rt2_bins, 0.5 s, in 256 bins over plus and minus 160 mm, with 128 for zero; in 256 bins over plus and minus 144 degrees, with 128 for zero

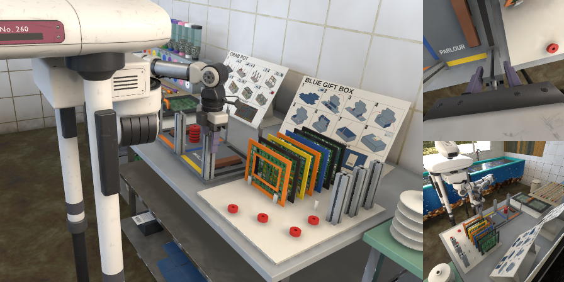R 507 47 928, 0 0 -100, -5 -100 0, 44. Base. Camera -85 -803 1405, 53 75 -41, 83 -55 6

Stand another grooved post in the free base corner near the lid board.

0 129 126 162 128 128 128 154 128 128 128
